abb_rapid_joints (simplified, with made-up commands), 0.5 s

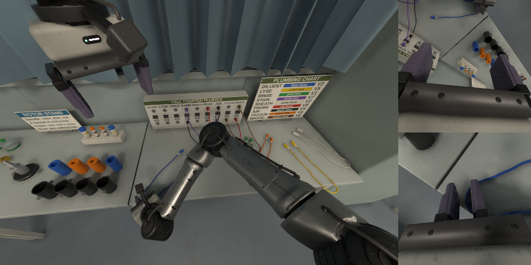R joints 81 13 -116 113 11 -88 -66, 500 16 25, 86 7 -50, 8 -100 0, 21. L joints 137 -1 -106 64 139 -98 62, 471 -76 477, 0 0 -100, 0 100 0, 94. Torso joints 257. Base. Camera 220 -51 606, 51 -44 -74, -65 -76 0
T_ROB_R: MoveAbsJ [80.9,12.9,-116.3,112.8,11.2,-88.5,-65.6], v10, fine, tool0;
T_ROB_R: g_MoveTo 21.2;
T_ROB_L: MoveAbsJ [136.9,-1.4,-106.1,63.7,138.9,-97.9,61.8], v10, fine, tool0;
T_ROB_L: g_MoveTo 94.0;
Set_torso [257.3];
Set_base [0.0,0.0,0.0];

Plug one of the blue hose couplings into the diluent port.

T_ROB_R: MoveAbsJ [82.8,13.5,-115.1,114.7,13.3,-89.4,-66.3], v30, fine, tool0;
T_ROB_R: g_MoveTo 26.8;
T_ROB_L: MoveAbsJ [136.9,-1.5,-106.1,63.5,138.9,-98.0,61.7], v10, fine, tool0;
